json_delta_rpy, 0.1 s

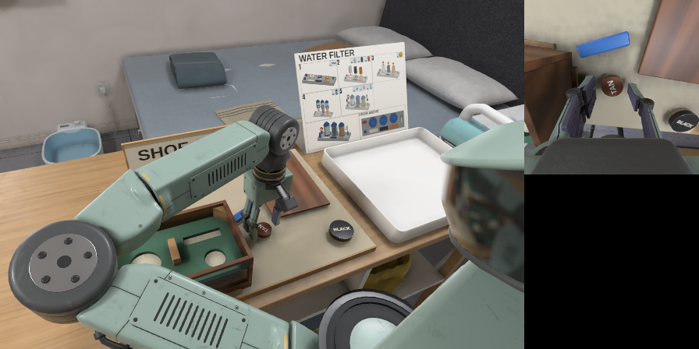R 567 -116 901, 0 0 -100, -8 -100 0, 54. Base. Camera 201 199 1458, 59 -48 -65, -59 -81 6

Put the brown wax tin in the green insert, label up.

{"arm": {"position": {"x": 0.0, "y": 0.8, "z": -4.6}}}
